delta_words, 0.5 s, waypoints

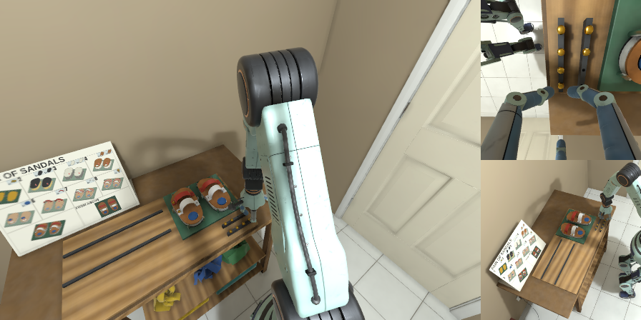R 45 674 452, 0 100 -1, -7 1 100, 80, tips 0 -21 147, 18 10 146, -88 51 135. Base. Camera 737, 0 65 76, 100 0 0

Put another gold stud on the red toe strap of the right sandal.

R left 1 down 26 tipaway 0 open 1t500500500i500500500m500500500 B500500500
